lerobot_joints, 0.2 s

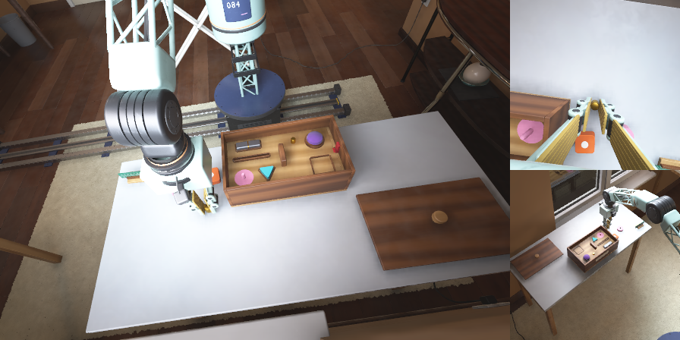R joints 10 73 51 0 56 -9, 1061 -185 769, 0 0 -100, -2 -100 0, 20. Torso joints 160. Camera 1353 -27 1363, -54 -2 -84, 13 99 -10
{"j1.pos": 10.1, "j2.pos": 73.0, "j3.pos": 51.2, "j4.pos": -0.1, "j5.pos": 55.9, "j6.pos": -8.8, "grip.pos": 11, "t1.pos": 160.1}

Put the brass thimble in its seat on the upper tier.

{"j1.pos": 10.1, "j2.pos": 71.7, "j3.pos": 51.8, "j4.pos": -0.1, "j5.pos": 56.7, "j6.pos": -8.8, "grip.pos": 6, "t1.pos": 160.1}
